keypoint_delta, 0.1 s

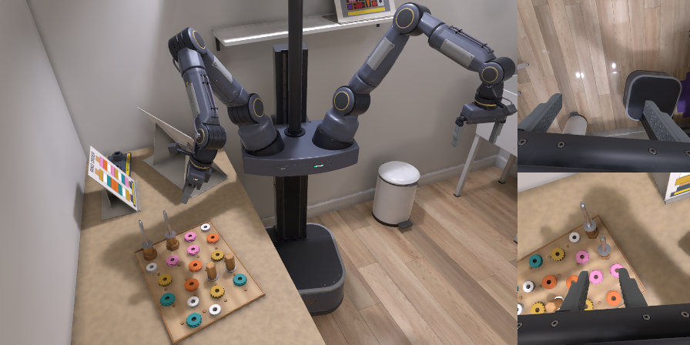R -267 700 901, -47 88 -4, -9 -1 100, 40. L 645 610 1001, 0 100 0, -100 0 -8, 110. Base. Camera 1730, -3 57 82, 100 5 0

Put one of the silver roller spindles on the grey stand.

R487513503502497489492498488 L500500500 B500500500
